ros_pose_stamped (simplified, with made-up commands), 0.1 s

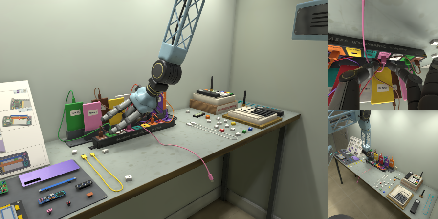R 556 645 894, 38 50 -78, -74 67 7, 26, tips 0 -25 175, 30 127 154, 0 24 178, -30 128 154. Base. Camera -398 589 1231, 95 -9 -29, -9 -100 0
pose: {position: {x: 0.5560, y: 0.6447, z: 0.8943}, orientation: {x: -0.372, y: 0.866, z: 0.167, w: 0.288}}
gripper: {position: 0.0259}
thumb: {thumb_x: 0.0000, thumb_y: -0.0249, thumb_z: 0.1754}
index: {index_x: 0.0303, index_y: 0.1273, index_z: 0.1545}
middle: {middle_x: 0.0000, middle_y: 0.0243, middle_z: 0.1780}
ring: {ring_x: -0.0303, ring_y: 0.1279, ring_z: 0.1539}
base: {forward: 0.0000, left: 0.0000, turn_left: 0.000}

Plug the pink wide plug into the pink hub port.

pose: {position: {x: 0.5549, y: 0.6431, z: 0.8970}, orientation: {x: -0.372, y: 0.866, z: 0.167, w: 0.288}}
gripper: {position: 0.0277}
thumb: {thumb_x: 0.0000, thumb_y: -0.0262, thumb_z: 0.1755}
index: {index_x: 0.0303, index_y: 0.1285, index_z: 0.1532}
middle: {middle_x: 0.0000, middle_y: 0.0236, middle_z: 0.1778}
ring: {ring_x: -0.0303, ring_y: 0.1285, ring_z: 0.1534}
